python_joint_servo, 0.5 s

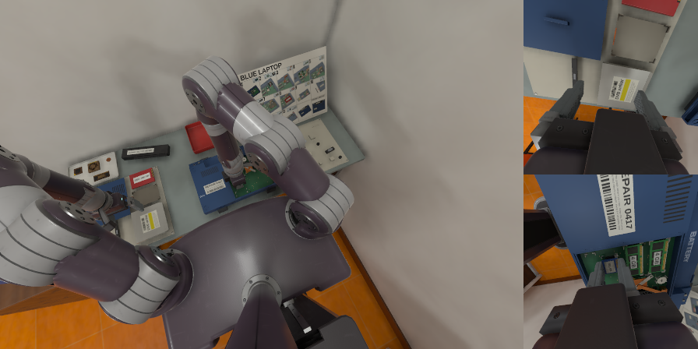R joints -26 58 3 125 0 -7 -64, 326 -59 66, 0 0 -100, 100 0 0, 26. L joints 30 38 30 100 1 12 -31, 362 363 101, 0 -1 -100, 0 -100 1, 94. Torso joints 814. Base. Camera -3 -22 863, 37 -16 -91, -40 -92 0
right.servo_j([-0.453, 1.012, 0.060, 2.185, -0.004, -0.116, -1.112])
right.gripper.move(0.026)
left.servo_j([0.526, 0.672, 0.521, 1.747, 0.023, 0.206, -0.549])
left.gripper.move(0.094)
torso.move(0.814)
base.move(0.000, 0.000, 0.000)

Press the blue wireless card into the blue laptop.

right.servo_j([-0.452, 1.037, 0.066, 2.166, 0.000, -0.128, -1.126])
right.gripper.move(0.024)
